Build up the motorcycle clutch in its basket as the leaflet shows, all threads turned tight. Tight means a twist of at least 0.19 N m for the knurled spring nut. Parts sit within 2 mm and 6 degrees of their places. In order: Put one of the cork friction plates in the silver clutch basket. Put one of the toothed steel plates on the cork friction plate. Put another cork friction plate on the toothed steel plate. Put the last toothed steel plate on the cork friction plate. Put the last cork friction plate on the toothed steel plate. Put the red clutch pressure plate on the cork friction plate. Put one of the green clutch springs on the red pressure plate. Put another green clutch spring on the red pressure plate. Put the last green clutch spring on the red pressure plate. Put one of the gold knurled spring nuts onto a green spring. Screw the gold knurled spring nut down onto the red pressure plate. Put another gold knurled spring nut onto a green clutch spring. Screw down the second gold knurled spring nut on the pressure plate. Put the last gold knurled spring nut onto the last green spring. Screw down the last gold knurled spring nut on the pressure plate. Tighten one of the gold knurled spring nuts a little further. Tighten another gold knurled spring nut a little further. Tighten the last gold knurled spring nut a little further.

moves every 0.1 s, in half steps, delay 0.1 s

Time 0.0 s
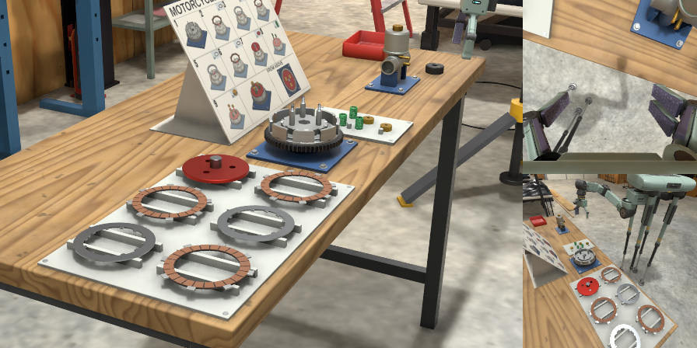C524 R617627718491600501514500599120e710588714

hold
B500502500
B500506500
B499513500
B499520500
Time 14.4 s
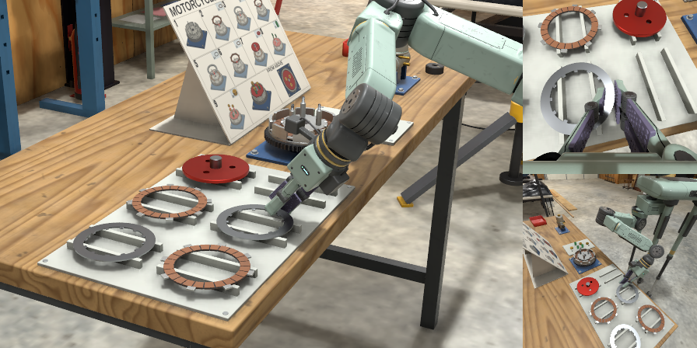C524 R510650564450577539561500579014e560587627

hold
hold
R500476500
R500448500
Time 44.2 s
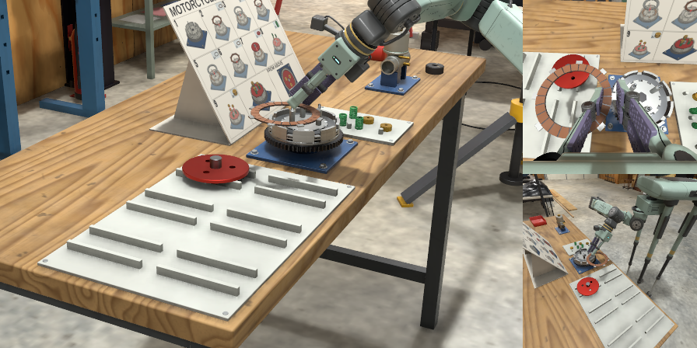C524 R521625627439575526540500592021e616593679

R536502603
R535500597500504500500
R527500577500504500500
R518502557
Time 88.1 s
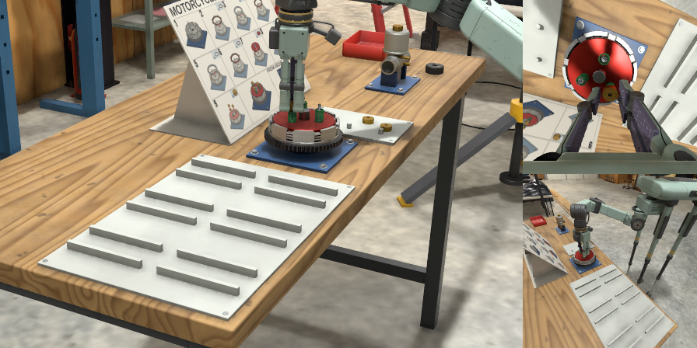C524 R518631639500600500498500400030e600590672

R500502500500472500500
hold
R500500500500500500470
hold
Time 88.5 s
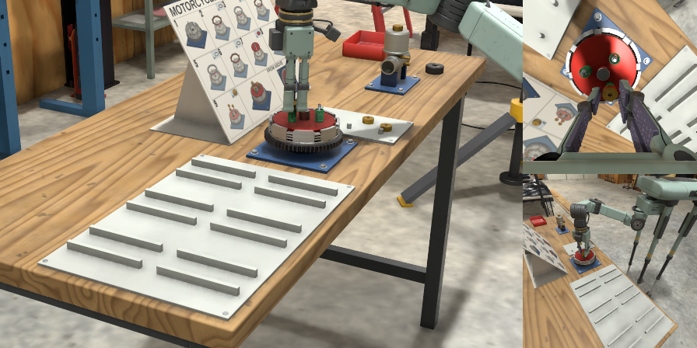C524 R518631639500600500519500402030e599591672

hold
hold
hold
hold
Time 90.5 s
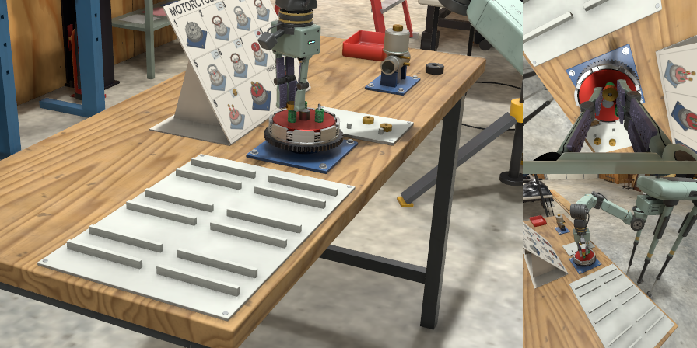C524 R518631639500600500440500580023e602581670

R498500502500616500500e500500500
R498500502502616500500e500502500
R498500502502618500500e500498498
R498500502502614500500e498508502
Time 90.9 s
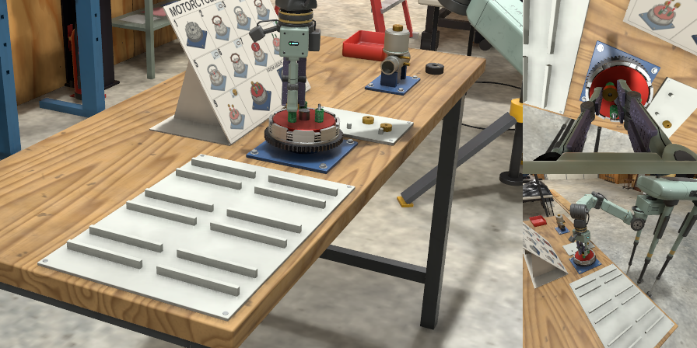C524 R518631639500600500519500598023e602581670

R498500502502616500500
R498500502502616500500e500496498
R498500502502618500500e502498500
R498500502502616500500e502500500
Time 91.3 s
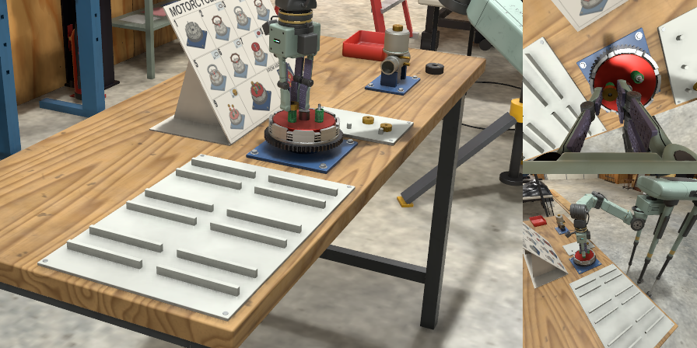C524 R518631639500600500585500553023e602580670

R500500502502618500500e500506502
R500500502502618500500
R500500502500616500500
R500500502500616500500e502494498
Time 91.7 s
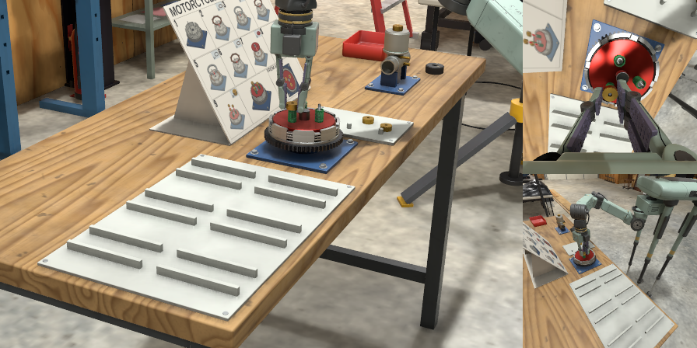C524 R518631639500600500596500473023e602581670

R500500502500608500500e500504502
R500500502500572500500
hold
hold
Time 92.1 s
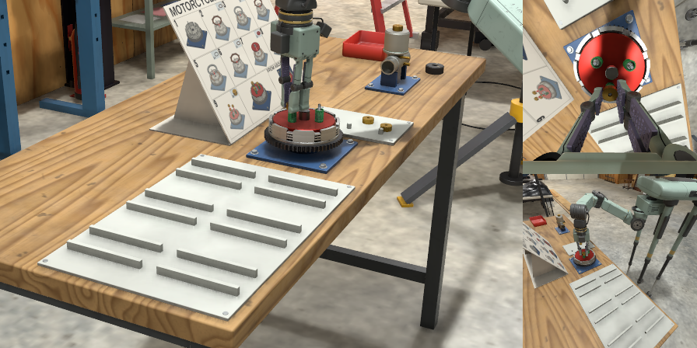C524 R518631639500600500562500422023e603579669

hold
R500500502500500500510
R500500502500500500507
hold
hold
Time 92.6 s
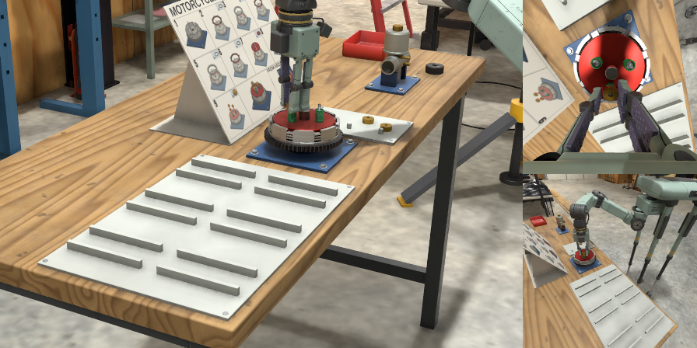C524 R518631640500600500562500421029e603579669

R500500498500474500500
R500500498500430500500
R500500498500398500500
R500500500500388500500
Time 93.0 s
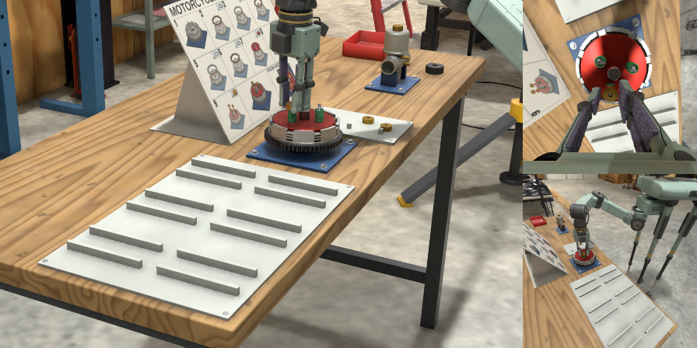C524 R518631639500600500578500437030e602581670

R500500500500384500500e490534510
R500500500500382500500
R500500500500384500500
R500500500500386500500
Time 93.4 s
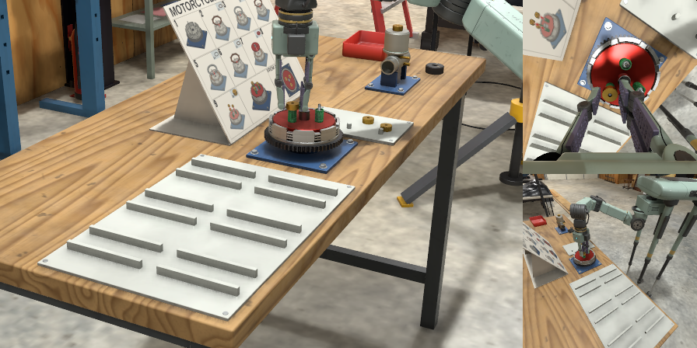C524 R518631639500600500599500514030e600587672

R500500498500384500500
R500502500500384500500e500500500
R500500500500384500500
R500498500500384500500
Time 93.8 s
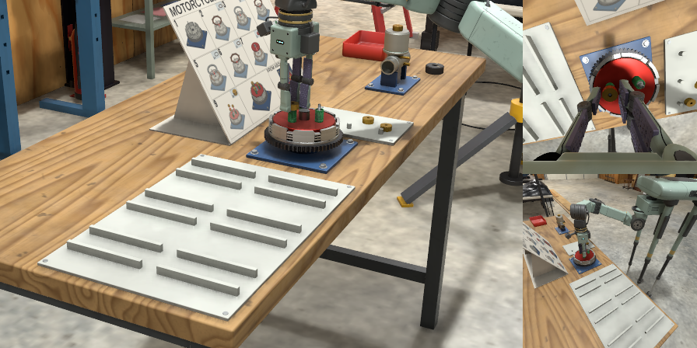C524 R518631639500600500557500582030e599590672

R498500500500382500500e502500500
R500500502500384500500e502492498
R502500500500382500500
R500500498500384500500e502496500
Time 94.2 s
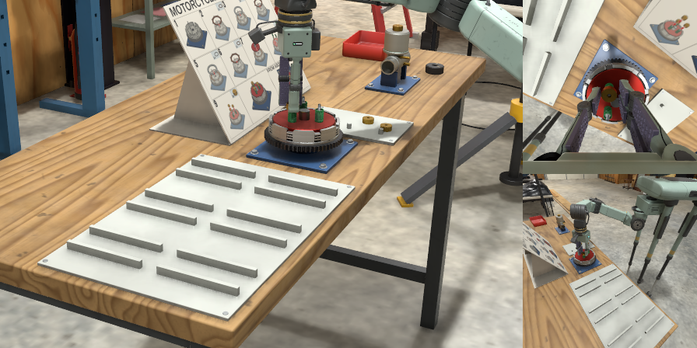C524 R518631640500600500478500598030e599590672

R498502500500382500500e502492498
R500498502500386500500
R500500500500384500500e500506502
R500500500500382500500e502494500
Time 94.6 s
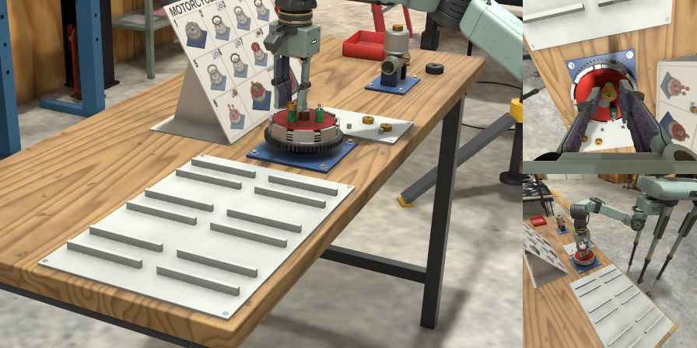C524 R518631639500600500414500551030e599590672

R500500500500384500500
R500500500500384500500
R500502500500382500500e500496498
R500500500500382498500
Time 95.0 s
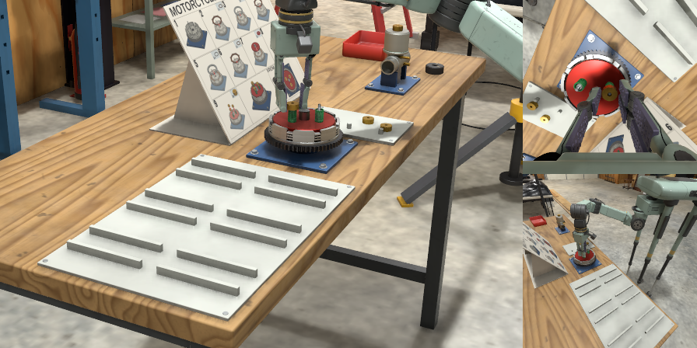C524 R518631639500600500404500471030e599591673

R500498500500384500500
R500500500500382500500e500498500
R500502502500382500500e502488498
R502498500500382500500
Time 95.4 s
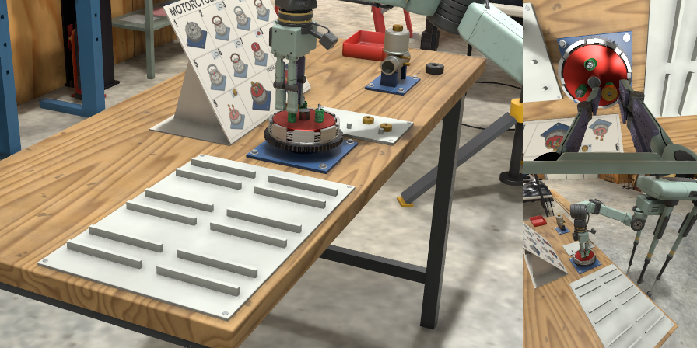C524 R518631639500600500457500410030e599591672

R500500498500408500500
R500502500500452500500
hold
hold
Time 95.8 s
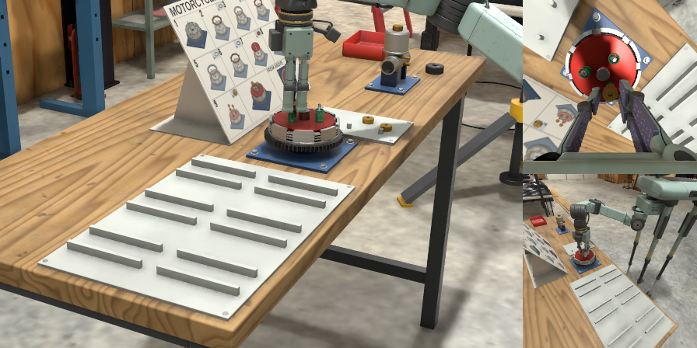C524 R518631639500600500518500402030e599592673

R500500500500500500470
hold
hold
hold
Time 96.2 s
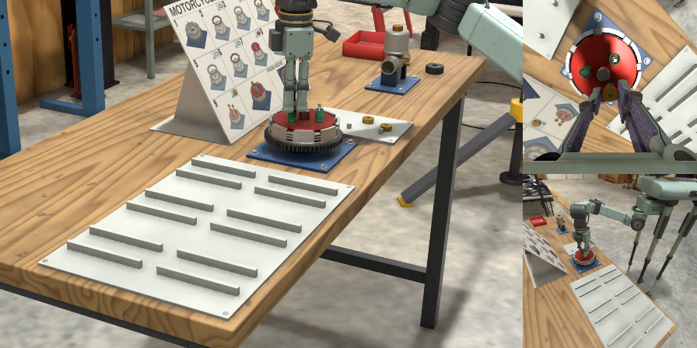C524 R518631639500600500519500402024e599592673

hold
hold
R500498500500524500500
R500500500500568500500
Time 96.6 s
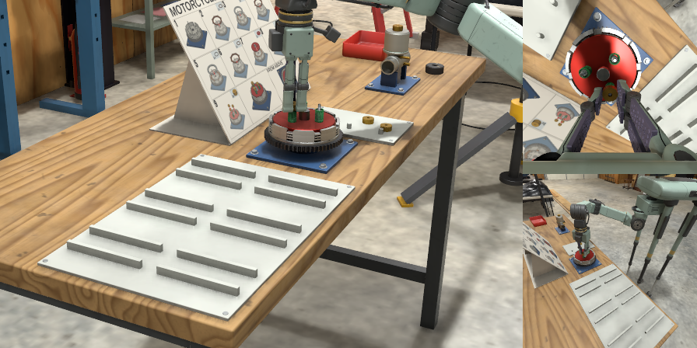C524 R518631639500600500519500402023e599592673

R500500500500604500500
R500500500500616500500
R500500500500618500500
R500500500500618500500
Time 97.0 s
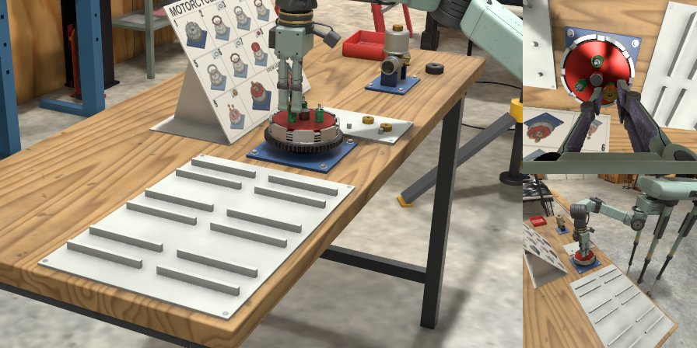C524 R518631639500600500459500409023e600588672

R498500500500618500500
R498500500500614500500
R498500500500618500500
R498498500500616500500e502488496
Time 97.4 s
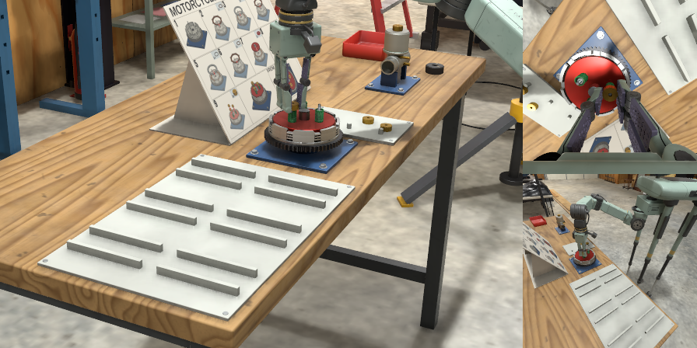C524 R518631639500600500405500470023e602583671

R498498500500618500500
R498500500500614500500e498502500
R498500500500618500500e498504500
R498500502500616500500
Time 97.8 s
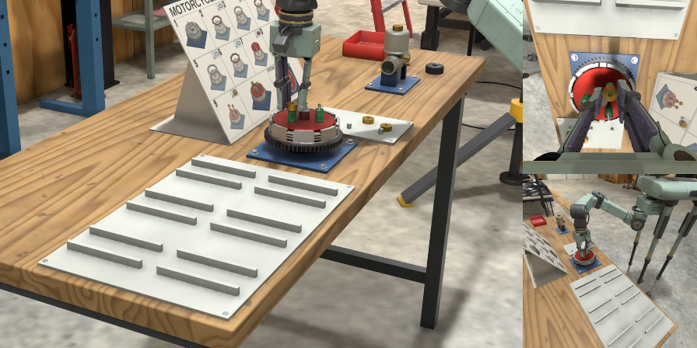C524 R518631639500600500413500550023e602581670

R498500502500618500500e498502500
R498500502500618500500
R498500502500616500500e496508502
R498500502502618500500e498504502
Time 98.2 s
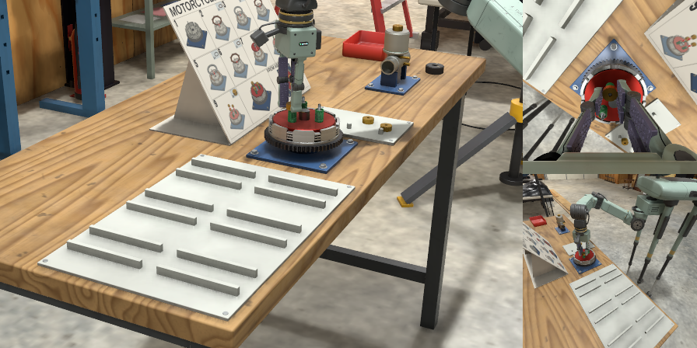C524 R518631639500600500477500597023e602581670

R498500502502618500500
R498500502500616500500e498500500
R498500502500618500500
R498500502502618500500e498508502
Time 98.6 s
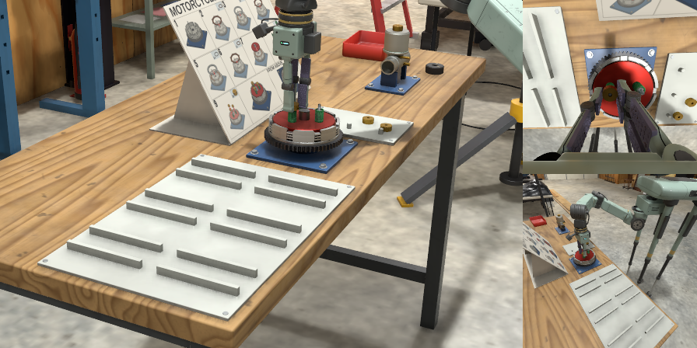C524 R518631639500600500556500583023e602581670

R500500502502618500500e496504500
R500500502502618500500
R500500502500618500500e500500500
R500500502500618500500
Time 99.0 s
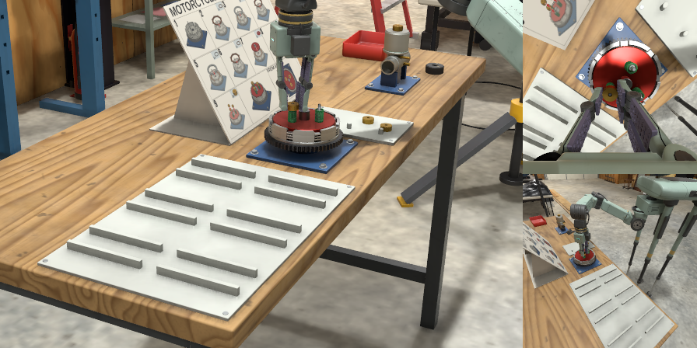C524 R518631639500600500599500515023e602580670

R500500502500616500500e504488496
R500500502500618500500
R500498502500594500500
R500498502500550500500
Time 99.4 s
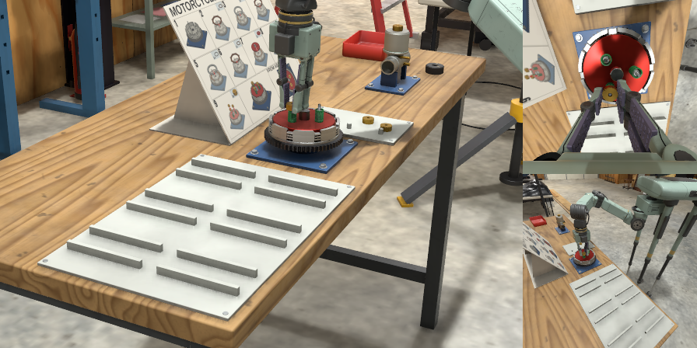C524 R518631639500600500578500437023e603578669

hold
hold
R500498500500500500510
R500498500500500500507
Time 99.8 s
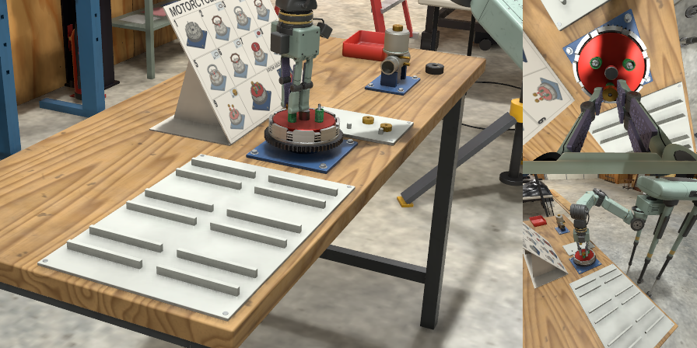C524 R518631639500600500562500421023e603576668

hold
R500500500
R500502500500492500500
R500502500500452500500
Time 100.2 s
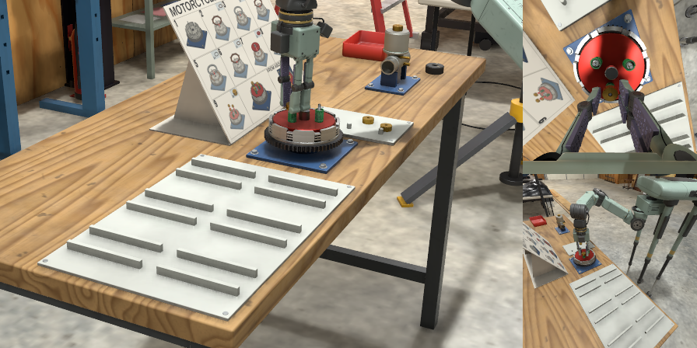C524 R518631639500600500562500421030e603576668

R500500500500410500500
R500500500500388500500
R500500500502386500500
R500500500500382500500
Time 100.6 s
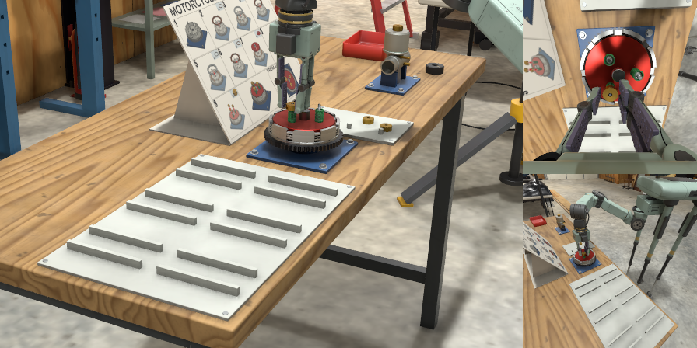C524 R518631639500600500592500462030e603580670

R500500500500382500500e488536510
R500500500500384500500
R500502498500384500500
R500500498500380500500
